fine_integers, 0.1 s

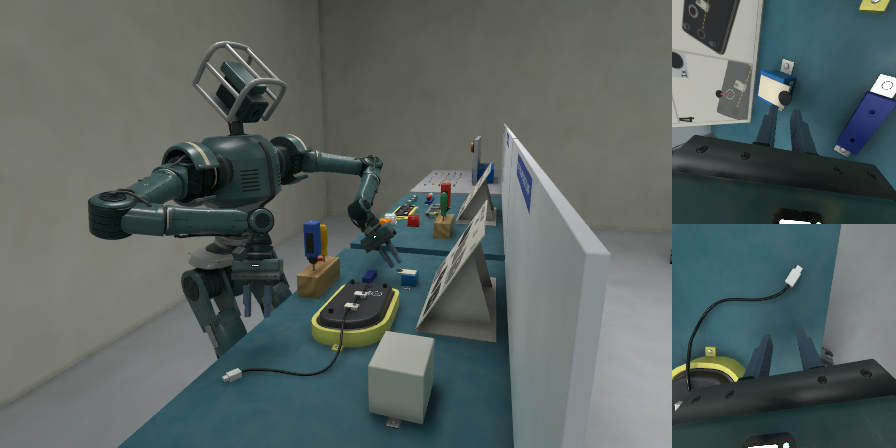R 383 -325 104, 15 -29 -95, -87 -50 2, 34. L 472 219 67, 56 12 -82, -80 -18 -57, 19. Base. Camera 1015 -925 524, -54 80 -25, 83 55 -4
38283,-32454,10435,25461,-14620,4060,3373,47157,21940,6682,-20447,16387,-5135,1918,0,0,0

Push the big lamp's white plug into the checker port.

38742,-34483,9367,23875,-16469,3965,3373,47167,21947,6681,-20448,16386,-5134,1918,5,-10,0
